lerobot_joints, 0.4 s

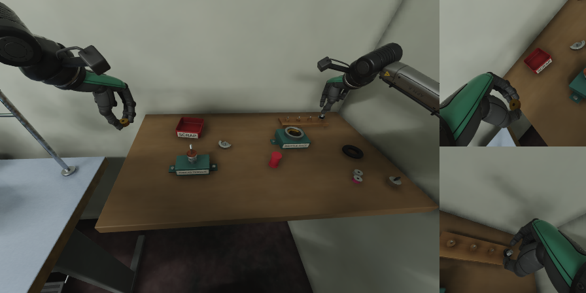R joints 85 64 -62 79 -123 67 -143, 654 -465 936, 7 -2 -100, 92 -38 8, 15, tips 15 26 124, 15 68 125, 7 43 74, -10 40 66, -21 39 60. L joints 135 56 -113 110 88 -57 35, 555 162 988, 0 1 -100, -93 37 0, 16, tips 14 -31 124, 23 -61 125, 6 -62 125, -10 -43 56, -22 -42 51. Torso joints 181. Base. Camera 178 -13 1231, 72 -13 -68, -15 -99 3
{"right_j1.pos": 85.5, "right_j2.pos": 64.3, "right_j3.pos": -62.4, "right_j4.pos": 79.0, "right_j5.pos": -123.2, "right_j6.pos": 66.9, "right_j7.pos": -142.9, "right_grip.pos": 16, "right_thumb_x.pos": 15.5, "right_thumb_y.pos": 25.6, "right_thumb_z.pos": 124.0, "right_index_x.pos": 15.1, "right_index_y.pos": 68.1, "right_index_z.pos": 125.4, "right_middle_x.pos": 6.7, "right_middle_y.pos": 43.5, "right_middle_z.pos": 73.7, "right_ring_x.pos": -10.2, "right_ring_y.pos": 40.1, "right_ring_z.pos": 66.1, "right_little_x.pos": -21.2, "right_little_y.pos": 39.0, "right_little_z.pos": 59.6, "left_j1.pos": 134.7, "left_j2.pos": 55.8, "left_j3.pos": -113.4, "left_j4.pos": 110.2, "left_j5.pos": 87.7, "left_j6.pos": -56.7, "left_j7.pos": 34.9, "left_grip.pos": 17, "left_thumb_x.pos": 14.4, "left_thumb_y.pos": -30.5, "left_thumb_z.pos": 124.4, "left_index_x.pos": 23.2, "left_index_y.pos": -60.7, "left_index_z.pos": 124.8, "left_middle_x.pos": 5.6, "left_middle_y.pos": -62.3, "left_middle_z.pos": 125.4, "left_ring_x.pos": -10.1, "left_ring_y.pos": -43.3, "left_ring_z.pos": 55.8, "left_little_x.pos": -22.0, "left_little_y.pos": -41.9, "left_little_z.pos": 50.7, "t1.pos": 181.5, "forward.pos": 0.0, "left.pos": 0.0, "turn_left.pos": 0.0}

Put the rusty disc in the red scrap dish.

{"right_j1.pos": 85.5, "right_j2.pos": 64.3, "right_j3.pos": -62.4, "right_j4.pos": 78.9, "right_j5.pos": -123.2, "right_j6.pos": 66.9, "right_j7.pos": -142.9, "right_grip.pos": 67, "right_thumb_x.pos": 14.8, "right_thumb_y.pos": -11.0, "right_thumb_z.pos": 123.1, "right_index_x.pos": 14.3, "right_index_y.pos": 104.9, "right_index_z.pos": 123.8, "right_middle_x.pos": 6.6, "right_middle_y.pos": 43.9, "right_middle_z.pos": 73.8, "right_ring_x.pos": -10.2, "right_ring_y.pos": 39.8, "right_ring_z.pos": 66.1, "right_little_x.pos": -20.8, "right_little_y.pos": 38.8, "right_little_z.pos": 59.7, "left_j1.pos": 134.7, "left_j2.pos": 55.8, "left_j3.pos": -113.4, "left_j4.pos": 110.2, "left_j5.pos": 87.7, "left_j6.pos": -56.7, "left_j7.pos": 34.9, "left_grip.pos": 1, "left_thumb_x.pos": 15.5, "left_thumb_y.pos": -43.8, "left_thumb_z.pos": 120.8, "left_index_x.pos": 22.6, "left_index_y.pos": -53.8, "left_index_z.pos": 123.0, "left_middle_x.pos": 5.6, "left_middle_y.pos": -56.4, "left_middle_z.pos": 123.2, "left_ring_x.pos": -10.4, "left_ring_y.pos": -42.8, "left_ring_z.pos": 56.0, "left_little_x.pos": -21.4, "left_little_y.pos": -41.5, "left_little_z.pos": 51.0, "t1.pos": 181.5, "forward.pos": -0.1, "left.pos": 0.1, "turn_left.pos": 0.0}
